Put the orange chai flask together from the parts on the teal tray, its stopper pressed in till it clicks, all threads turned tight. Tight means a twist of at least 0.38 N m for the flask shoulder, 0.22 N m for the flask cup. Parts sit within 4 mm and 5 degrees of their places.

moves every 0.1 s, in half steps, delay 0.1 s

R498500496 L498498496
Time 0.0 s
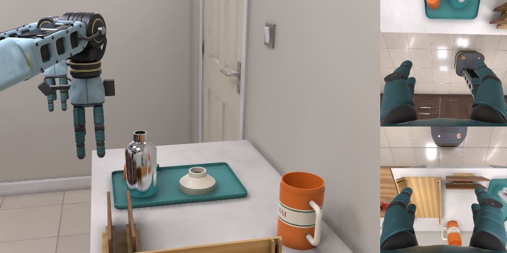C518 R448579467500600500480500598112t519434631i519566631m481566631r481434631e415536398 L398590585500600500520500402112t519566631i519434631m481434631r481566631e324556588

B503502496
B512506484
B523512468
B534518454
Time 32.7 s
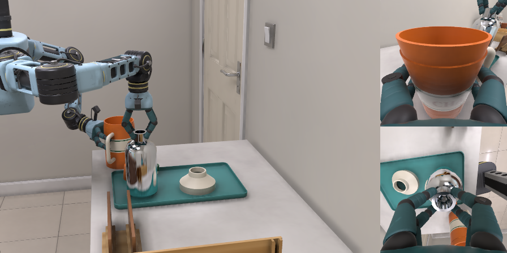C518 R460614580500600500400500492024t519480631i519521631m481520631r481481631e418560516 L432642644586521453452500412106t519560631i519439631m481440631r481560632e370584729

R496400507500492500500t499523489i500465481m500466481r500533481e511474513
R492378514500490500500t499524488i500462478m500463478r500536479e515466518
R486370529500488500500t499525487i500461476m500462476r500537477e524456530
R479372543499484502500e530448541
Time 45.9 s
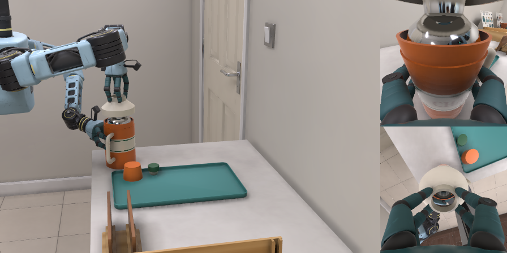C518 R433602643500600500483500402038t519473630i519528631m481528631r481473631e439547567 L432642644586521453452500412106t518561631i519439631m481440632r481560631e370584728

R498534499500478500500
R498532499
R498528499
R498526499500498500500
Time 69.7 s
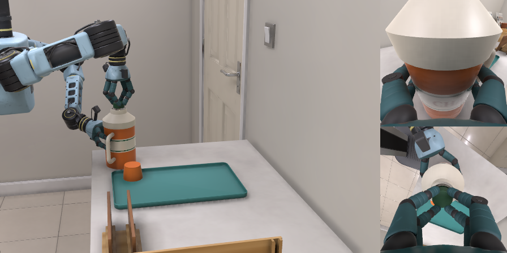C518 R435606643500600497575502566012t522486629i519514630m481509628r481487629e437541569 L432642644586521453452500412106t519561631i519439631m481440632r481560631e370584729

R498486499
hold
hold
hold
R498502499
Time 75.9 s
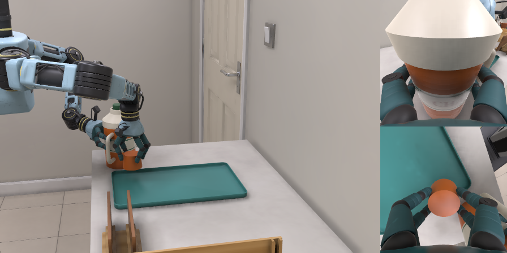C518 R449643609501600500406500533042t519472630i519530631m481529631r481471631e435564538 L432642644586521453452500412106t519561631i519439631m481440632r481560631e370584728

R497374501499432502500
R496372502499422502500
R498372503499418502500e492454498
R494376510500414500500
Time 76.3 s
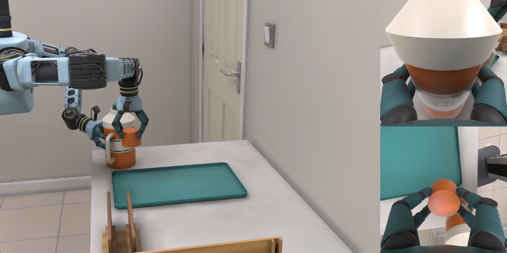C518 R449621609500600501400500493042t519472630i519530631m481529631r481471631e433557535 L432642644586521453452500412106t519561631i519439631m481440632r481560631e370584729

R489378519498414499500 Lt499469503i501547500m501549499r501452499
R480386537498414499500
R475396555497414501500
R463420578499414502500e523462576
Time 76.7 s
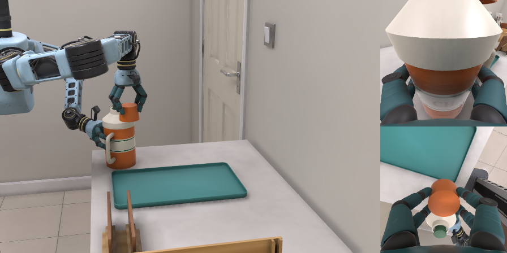C518 R447601613501600501416501445042t519472630i519530631m481529631r481471631e432549536 L432642644586521453452500412106t518561631i519439631m481440632r481560631e370584729

R455444597499416502500e525466591
R451470608500422500500e524474602
R450488610500430500500e519482606
R454506598502442501500
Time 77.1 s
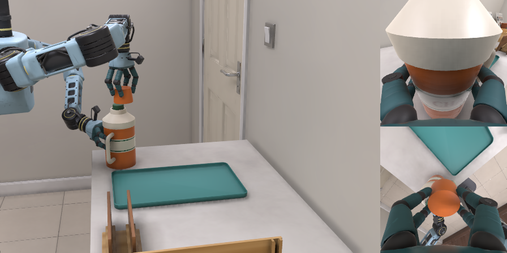C518 R441592626500600500447500415042t519472630i519530631m481529631r481471631e436543551 L432642644586521453452500412106t518561631i519439631m481440632r481560631e370584728

R461518582502456501500
R474528552503470499500
R486530529503480499500
R494524510
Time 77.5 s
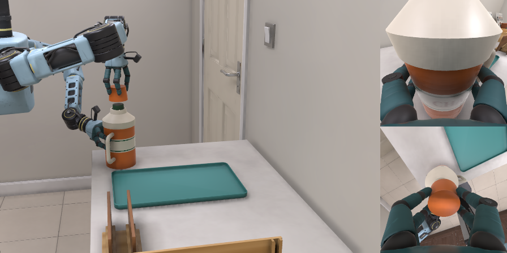C518 R434595642500600499476499403042t519472630i519530631m481529631r481471631e438543565 L432642644586521453452500412106t518561631i519439631m481440632r481560631e370584728

R496512502
hold
hold
hold
R498506499500490500500
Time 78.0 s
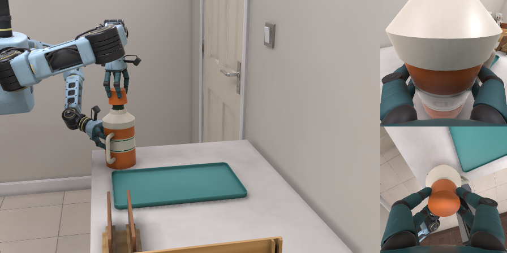C518 R434597643500600500479500402042t519472630i519530631m481529631r481471631e439545566 L432642644586521453452500412106t518561631i519439631m481440632r481560631e370584728

R497516501500478500500
R497522501500474500500
R497524501500478500500
R498524499
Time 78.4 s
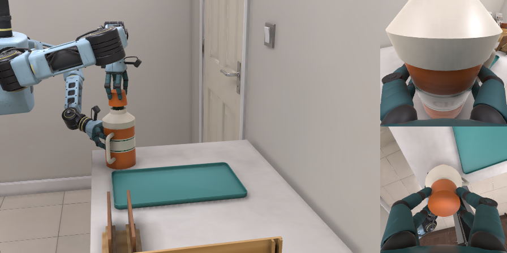C518 R434599643500600500486500401042t519472630i519530631m481529631r481471631e439546567 L432642644586521453452500412106t518561631i519439631m481440632r481560631e370584728

R498524499
R498522499
R498520499e500500500
hold
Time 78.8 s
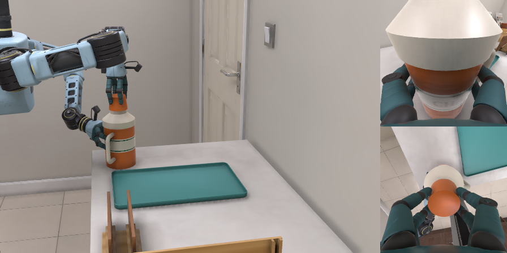C518 R434604643500600500494500400042t519472630i519530631m481529631r481471631e440548567 L432642644586521453452500412106t518561631i519439631m481440632r481560631e370584728

R498506499501500498500
hold
hold
hold
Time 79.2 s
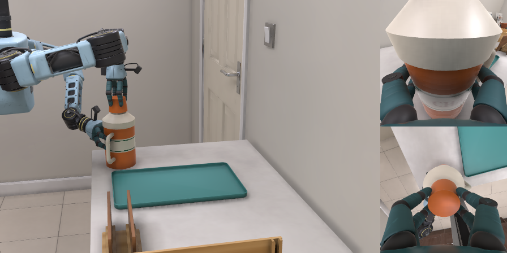C518 R433605643500600500494500400042t519472630i519530631m481529631r481471631e439547567 L432642644586521453452500412106t518561631i519439631m481440632r481560631e370584728

R498504499500528500500t499515496i501473491m501474491r501525492
R498504499500560500500
R498504499500594500500
R498504499500614500500i501474492m501474492r501525492e497490501
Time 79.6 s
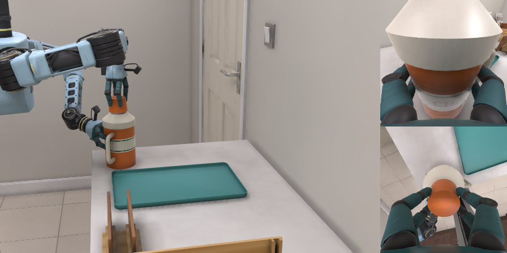C518 R433605643500600500480500402042t519472630i519530631m481529631r481471631e439547567 L431642644586521453452500412106t518561631i519439631m481440632r481560631e370584729

R498504499500628500500
R498504499500632500500
R498504499500634500500e496484502
R498504499500634500500
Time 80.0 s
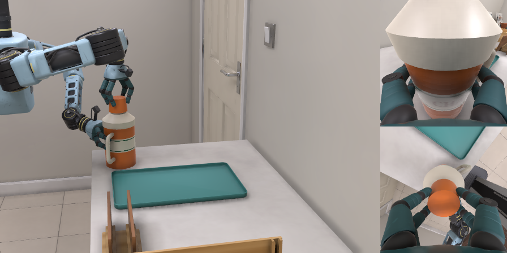C518 R433605643500600500421500439042t519471630i519530631m481529631r481471631e439546567 L431642644586521453452500412106t518561631i519439631m481440632r481560631e370584729

R498504499500634500500
R498504499500634500500e495484501
R498504499500632500500
R498504499500632500500e494480503
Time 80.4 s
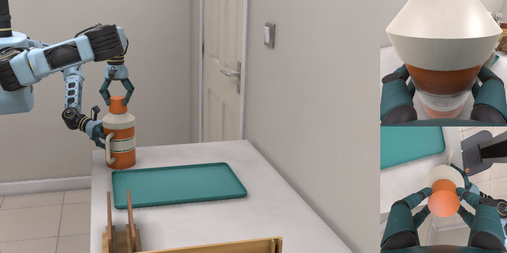C518 R434605643500600500401500513042t519471630i519530631m481529631r481471631e438543567 L431642644586521453452500412106t518561631i519439631m481440632r481560631e370584728

R498504499500634500500
R498504499500634500500i501474492m501474492r501525492e493478505
R498504499500634500500i501474492m501474492r501525492
R498504499500634500500i501474492m501474492r501526492
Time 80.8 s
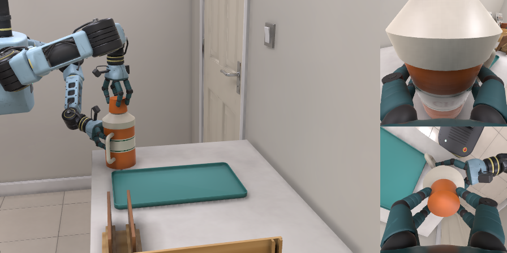C518 R434605643500600500432500573042t519471630i519530631m481529631r481471631e437539567 L431642644586521453452500412106t518561631i519439631m481440632r481560631e370584728

R498504499502634501500i501474492m501474492r501526492e490478506
R498504499502634501500i501474492m501474492r501526492
R500504500500632500500i501474492m501474492r501525492
R500504500500632500500i501474492m501474492r501525492e489478510
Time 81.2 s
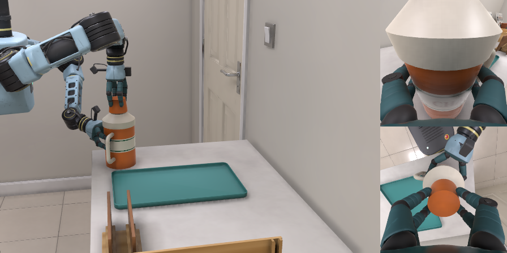C518 R433605643500600500515500599042t519471630i519530631m481529631r481471631e435535568 L431642644586521453452500412106t518561631i519439631m481440632r481560631e370584729

R500504500500634500500i501474492m501474492r501526492
R498504499502634501500i501474492m501474492r501526492e485472510
R498504499502634501500i501474492m501474492r501526492
R500504500500634500500i501474492m501474492r501526492
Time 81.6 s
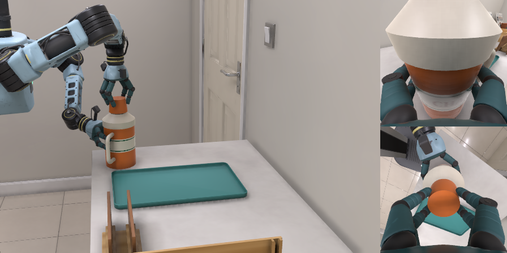C518 R433606643500600500581500559042t519471630i519530631m481529631r481471631e433531569 L431642644586521453452500412106t518561631i519439631m481440632r481560631e370584728

R500504500500634500500i501474492m501474492r501526492e483472513
R500504500500634500500i501474492m501474492r501526492
R500504500500632500500i501474492m501474492r501526492
R500504500500634500500i501474492m501474492r501526492e477470516
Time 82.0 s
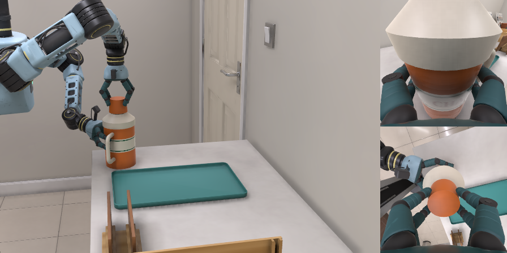C518 R433606643500600500599500484042t519471630i519530631m481529631r481471631e430526570 L431642644586521453452500412106t518561631i519439631m481440632r481560631e370584728

R498504499500634500500i501474492m501474492r501526492
R498504499501628498500t499512498i501480495m501480495r501520495
R500504500501592498500t500504500i500493499m500493499r500507499
R500504500500554500500t500499500i500501500m500501500r500499500
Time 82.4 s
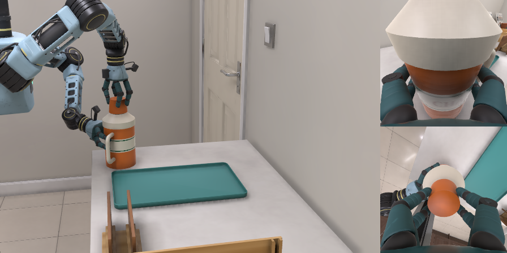C518 R433606643500600500559500419042t519471630i519530631m481529631r481471631e426521573 L431642644586521453452500412106t518561631i519439631m481440632r481560631e370584729

R500502500500520500500t500497500i500503500m500503500r500497500e493494508
R498502499500500500500t500495500i500505500m500505500r500495500
R498502499500474500500t500493500i500506500m500506500r500493500
R498500499500448500500t500495500m500506500
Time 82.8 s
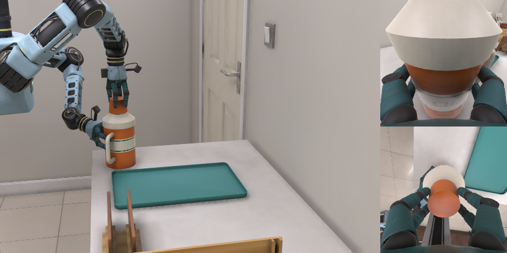C518 R434606643500600500540500408049t519468631i519533631m481533631r481467631e425519574 L431642644586521453452500412106t518561631i519439631m481440632r481560631e370584729

R499498497500416500500i500502500m500503500r500497500e519520491
R499498497500394500500
R498498499500380500500
R498498499500376500500e523532488
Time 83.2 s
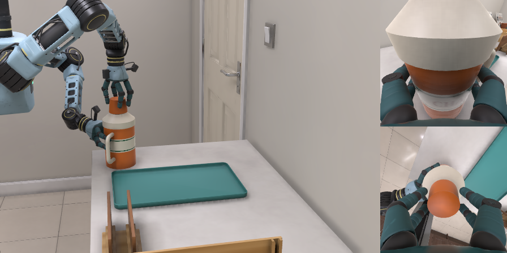C518 R434606643500600500574500433058t519463631i519537631m481537631r481463631e427522572 L431642644586521453452500412106t518561631i519439631m481440632r481560631e370584729

R498498499500374500500
R498498499500374500500e518528490
R498498499500374500500
R498500499500374500500e517528491
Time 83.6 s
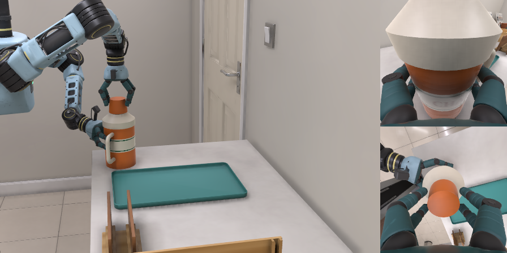C518 R434606643500600500600500501058t519463631i519537631m481537631r481463631e431527570 L431642644586521453452500412106t518561631i519439631m481440632r481560631e370584729

R498500499500374500500
R499500497500374500500e513524494
R498500499500374500500
R498500499500374500500
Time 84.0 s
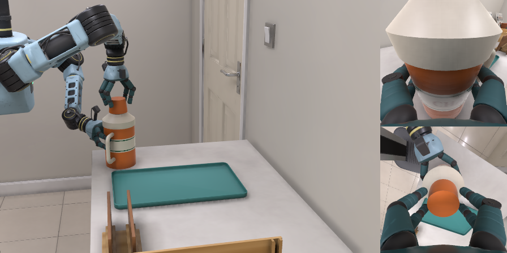C518 R434606643500600500572500570058t519463631i519537631m481537631r481463631e434532569 L431642644586521453452500412106t518561631i519439631m481440632r481560631e370584729

R498500499500374500500e511524497
R498500499500374500500
R498498499500374500500
R498500499500374500500e510524499
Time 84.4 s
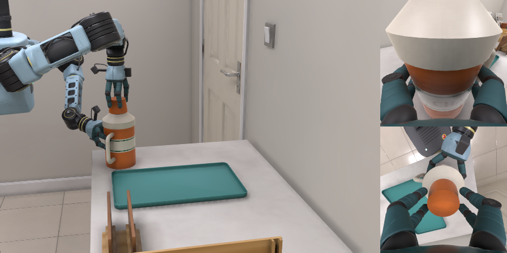C518 R434606643500600500504500600058t519463631i519537631m481537631r481463631e436536568 L431642644586521453452500412106t518561631i519439631m481440632r481560631e370584729

R498500499500372500500
R498500499498372499500e506516501
R498500499500374500500
R498498499500380500500t500505500i500495500m500495500r500505500
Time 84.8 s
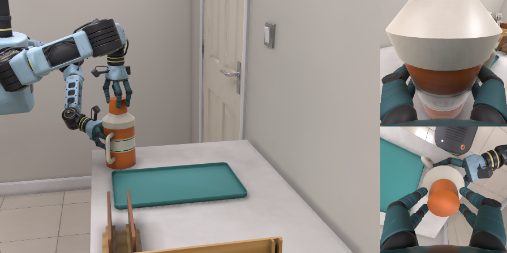C518 R434606643500600500434500575058t519463631i519537631m481537631r481463631e437540567 L431642644586521453452500412106t518561631i519439631m481440632r481560631e370584729

R498498499500410500500
R498500499501446498500t500505500i500495500m500495500r500505500e502504501
R498500499501476498500t500505500i500495500m500495500r500505500
Rt500505500i500495500m500495500r500505500
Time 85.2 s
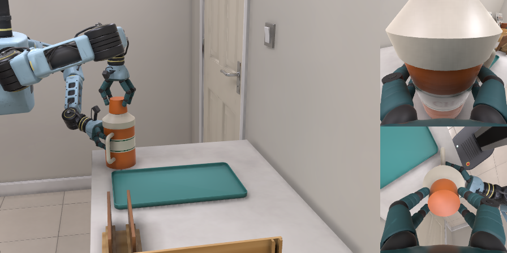C518 R434606643500600500404500526049t519468631i519533631m481533631r481467631e438543567 L431642644586521453452500412106t518561631i519439631m481440632r481560631e370584729

Rt500499500i500501500m500495500r500505500
Rt500501500i500498500m500499500r500501500
Rt500507499i500488498m500489498r500511498
R498500499500506500500t500515497i500477495m500479495r500521495
R498500499500528500500t500518495i500472491m500473491r500527491
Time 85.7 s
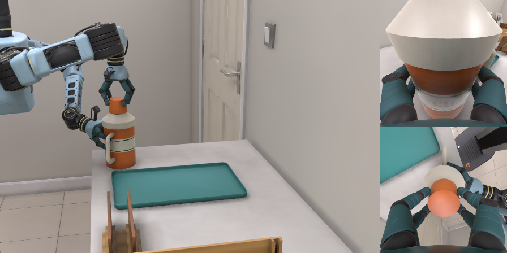C518 R434606643500600500403500523045t519470631i519531631m481531631r481470631e438542567 L431642644586521453452500412106t518561631i519439631m481440632r481560631e370584728

R498500499500556500500
R498500499500586500500m500475492e495488504
R498500499500608500500i500474492
R498500499500622500500
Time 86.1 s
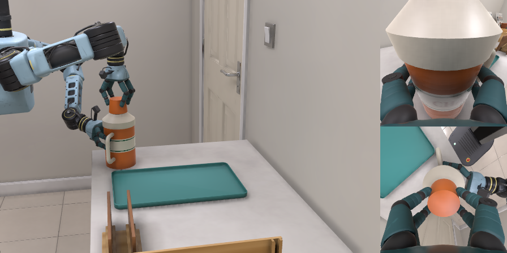C518 R434606643500600500412500548042t519472630i519530631m481529631r481472631e438542567 L431642644586521453452500412106t518561631i519439631m481440632r481560631e370584729

R498500499500626500500e493480505
R498500499500628500500
R498500499500626500500
R498500499500626500500e491478504
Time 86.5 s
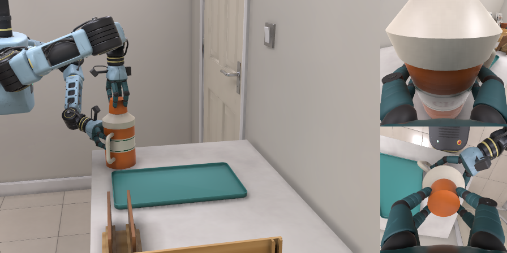C518 R434606643500600500459500591042t519472630i519530631m481529631r481472631e436538567 L431642644586521453452500412106t518561631i519439631m481440632r481560631e370584729

R498500499502626501500
R498500499502628501500e487474506
R498500499500628500500
R498500499500628500500
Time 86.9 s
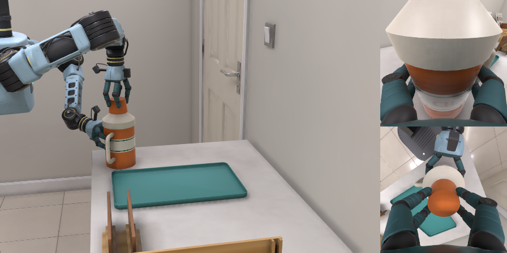C518 R434606643500600500542500591042t519472630i519530631m481529631r481472631e435534568 L431642644586521453452500412106t518561631i519439631m481440632r481560631e370584729

R500500500500626500500e488476509
R498500499500626500500
R500500500500628500500
R498500499500628500500e482472510
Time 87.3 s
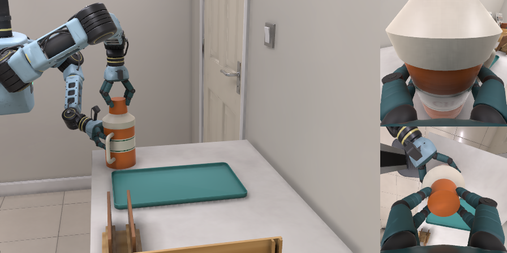C518 R434606643500600500593500537042t519472630i519530631m481529631r481472631e433530569 L431642644586521453452500412106t518561631i519439631m481440632r481560631e370584729

R500500500501628498500
R500500500501626498500
R500500500501622498500e481472512
R500500500500600500500
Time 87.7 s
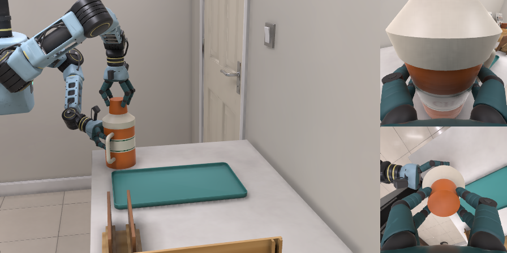C518 R433606643500600500593500462042t519472630i519529631m481529631r481472631e429525571 L431642644586521453452500412106t518561631i519439631m481440632r481560632e370584729

R500500500500574500500
R500500500500542500500
hold
hold
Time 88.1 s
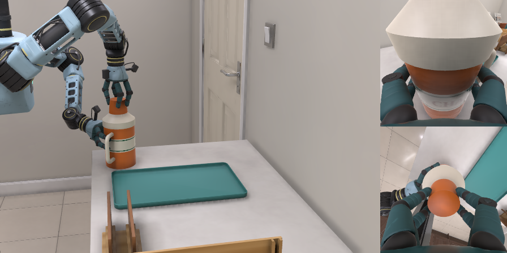C518 R433606643500600500565500424041t519471630i519529631m481529631r481472631e427522573 L431642644585521452450500413106t518561631i519439631m481440632r481560631e370583729

hold
R501500498501504498500t499512497i500480495m500480495r500519495 Lt500476503i500536503m500538502r500464502
R501500498501502498500t500504499i500493499m500493499r500506499 Lt500492502i500512503m500513503r500488503
R501500498500502500500t500499500i500501500m500501500r500499500 Lt500501500i500499500m500499500r500501500
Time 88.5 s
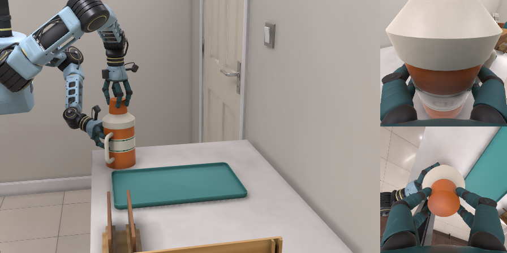C518 R433606643500600500565500424041t519472630i519529631m481529631r481472631e427522573 L431642644584521450449500414106t518561631i519439631m481440632r481560631e370583729

R501496498 Lt500503500i500497500m500497500r500503500
R499484497t500498500i500503500m500503500r500498500 Lt500505500i500496500m500496500r500505500
R499468497t500496500i500504500m500504500r500495500e491488492 L498500499t500514494i500487494m500486494r500514494
R496444495t500482500i500518500m500517500r500482500e485480486 L487496506t500512494i500487493r500512494
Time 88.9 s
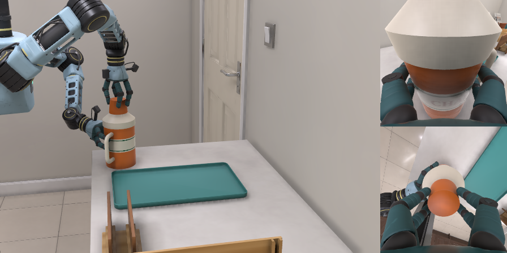C518 R434606643500600499565500424046t519469630i519532631m481532631r481469631e427522572 L431642644585521452451500413112t518565631i519434631m481436631r481564631e370584729

R492424493t500472500i500528500m500527500r500469499e480476479 L474492513t500507496i500492495m500491495e472502521
R480414479t500474501i500530500m500529500r500469500e476472465 L456486523m500497498e450502533
R470416464500500500500t500482500i500520499r500480499e475472451 L443482529i500501500e437500540
R459434451e475476444 L437476533e423498545
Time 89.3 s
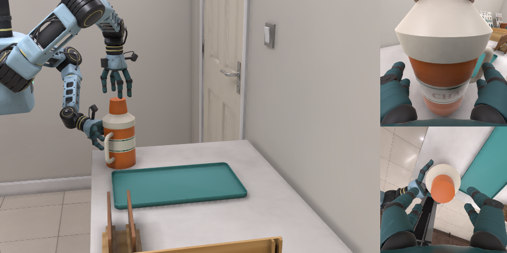C518 R433594642500600500564500424097t519443631i519556632m481555632r481442632e424518568 L428641646586521453452500412112t518576625i519424625m481424626r481575626e366584731

R457454447e477484445 L435474532e409498544
R462472454 L440472532e401498542
R472482465m500501500 L443472529e403494536
R483492478 L453474526e418490526
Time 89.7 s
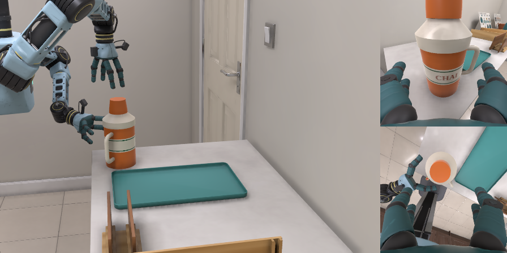C518 R426585634501600501565500424112t519434631i519566631m481566631r481434631e420514559 L417637652586521453452500412112t518576625i519425625m481424626r481576625e351584739

L466480519e437492516
L481488509
hold
hold
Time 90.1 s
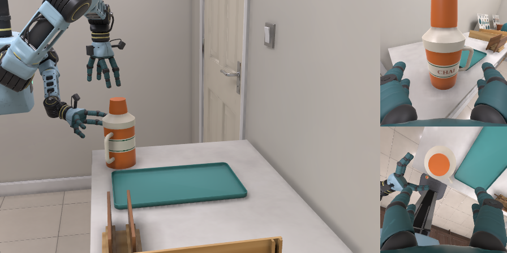C518 R424584631500600500565500424112t519434631i519566631m481566631r481434631e419514556 L410633656586521453452500412112t518576625i519425625m481424626r481576625e339582742

hold
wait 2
R498498499 L497500501
hold
hold
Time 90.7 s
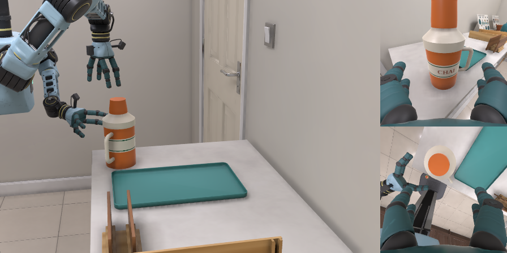C518 R424584631500600500565500424112t519434631i519566631m481566631r481434631e419514556 L410633656586521453452500412112t518576625i519425625m481424626r481576625e339582742

L498500499
hold
hold
hold
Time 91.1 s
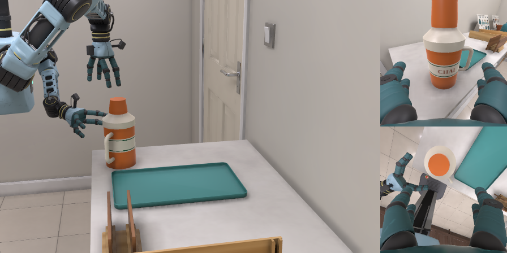C518 R424584631500600500565500424112t519434631i519566631m481566631r481434631e419514556 L410633656586521453452500412112t518576625i519425625m481424626r481576625e338582742

hold
hold
hold
hold
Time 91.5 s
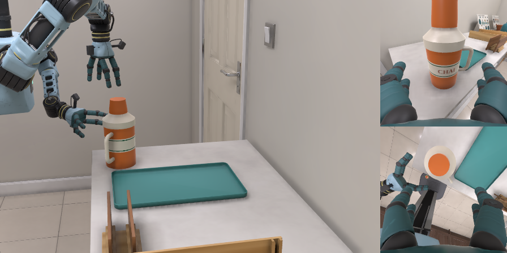C518 R424584631500600500565500424112t519434631i519566631m481566631r481434631e419514556 L410633656586521453452500412112t518576625i519425625m481424626r481576625e338582742

done
